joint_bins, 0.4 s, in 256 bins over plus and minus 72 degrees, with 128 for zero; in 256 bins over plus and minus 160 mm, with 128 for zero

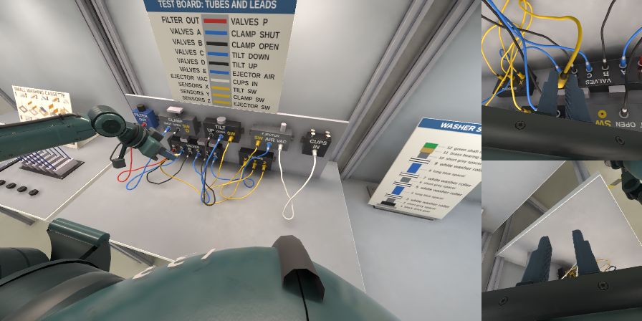R joints 120 118 -101 122 106 -97 -52, 260 -436 281, 19 34 -92, -88 47 -1, 28. L joints 107 88 -117 116 87 -51 -3, 439 362 207, 43 -25 -87, 51 86 1, 11. Torso joints 501. Base. Head 15 45. Camera 108 21 591, 68 18 -71, 26 -97 0

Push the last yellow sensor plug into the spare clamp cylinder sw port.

128 128 128 128 128 128 128 66 118 105 130 111 93 136 200 0 128 128 128 128 128 128
